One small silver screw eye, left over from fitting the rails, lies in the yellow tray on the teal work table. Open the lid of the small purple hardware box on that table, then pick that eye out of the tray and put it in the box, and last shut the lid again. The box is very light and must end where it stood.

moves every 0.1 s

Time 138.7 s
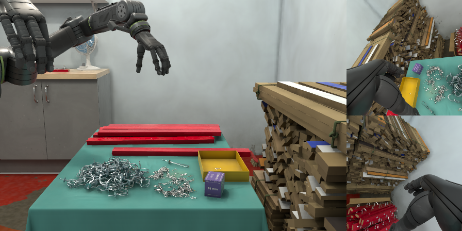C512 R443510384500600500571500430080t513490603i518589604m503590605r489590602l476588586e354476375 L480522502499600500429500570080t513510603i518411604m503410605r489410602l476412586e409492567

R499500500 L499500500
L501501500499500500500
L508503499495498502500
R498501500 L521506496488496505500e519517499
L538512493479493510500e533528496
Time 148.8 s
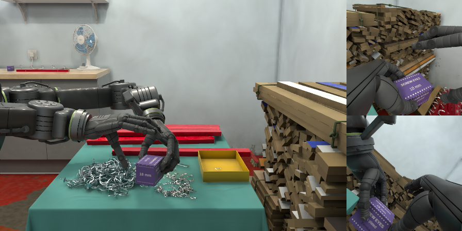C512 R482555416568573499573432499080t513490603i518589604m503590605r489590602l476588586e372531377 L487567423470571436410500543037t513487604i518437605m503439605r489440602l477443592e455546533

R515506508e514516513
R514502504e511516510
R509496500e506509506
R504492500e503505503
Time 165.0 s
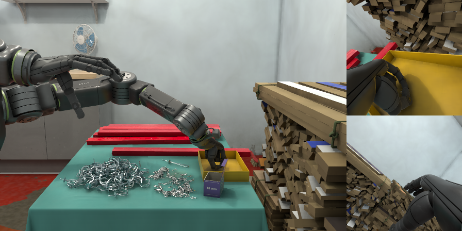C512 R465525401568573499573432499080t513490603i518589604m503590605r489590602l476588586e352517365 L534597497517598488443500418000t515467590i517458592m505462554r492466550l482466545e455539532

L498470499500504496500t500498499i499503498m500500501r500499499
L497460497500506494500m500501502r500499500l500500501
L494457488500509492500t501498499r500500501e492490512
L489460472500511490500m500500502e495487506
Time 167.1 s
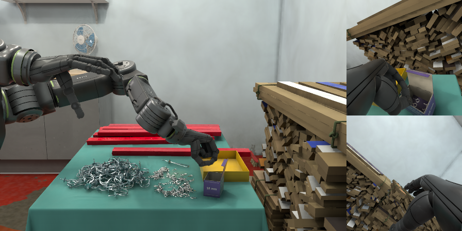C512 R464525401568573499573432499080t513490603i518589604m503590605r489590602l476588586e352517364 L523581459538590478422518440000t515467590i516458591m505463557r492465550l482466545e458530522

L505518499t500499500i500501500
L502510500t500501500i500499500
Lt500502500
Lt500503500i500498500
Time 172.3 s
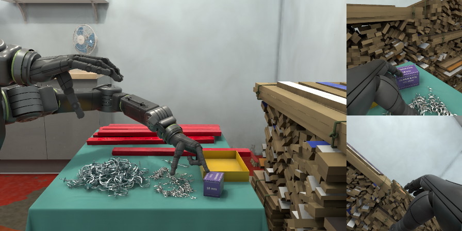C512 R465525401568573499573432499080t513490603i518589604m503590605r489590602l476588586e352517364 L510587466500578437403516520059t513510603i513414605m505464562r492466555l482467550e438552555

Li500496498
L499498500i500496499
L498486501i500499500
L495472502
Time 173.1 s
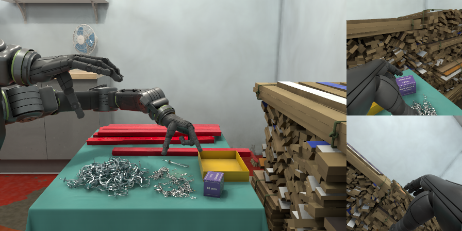C512 R465525401568573499573432499080t513490603i518589604m503590605r489590602l476588586e352517364 L503571467500578437403516520060t513510603i513412604m505464562r492466555l482467550e435553558

L450465506
L454472505
L468482504
L482491502
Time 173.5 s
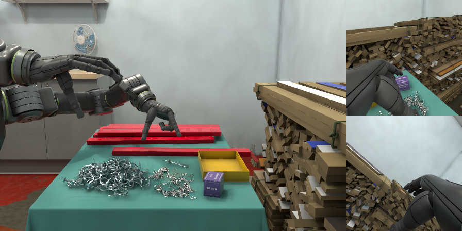C512 R464525401568573499573432499080t513490603i518589604m503590605r489590602l476588586e352517364 L490563469501578437403516520060t513510603i513412604m505464562r492466555l482467550e429557562

hold
hold
hold
hold
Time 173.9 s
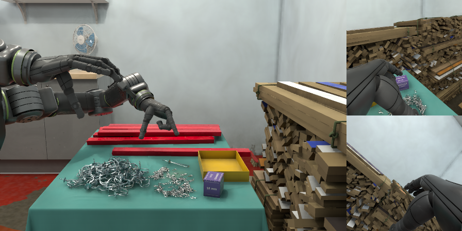C512 R465525401568573499573432499080t513490603i518589604m503590605r489590602l476588586e352517364 L489562469500578437403516520060t513510603i513412604m505464562r492466555l482467550e428558562

hold
hold
hold
hold
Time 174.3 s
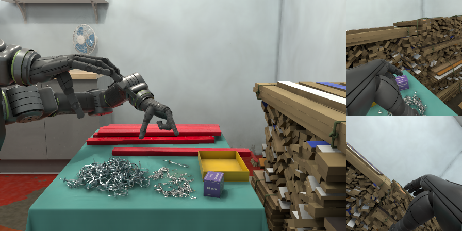C512 R465525401568573499573432499080t513490603i518589604m503590605r489590602l476588586e352517364 L489562469500578437403516520060t513510603i513412604m505464562r492466555l482467550e428558562

hold
hold
hold
hold
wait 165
done
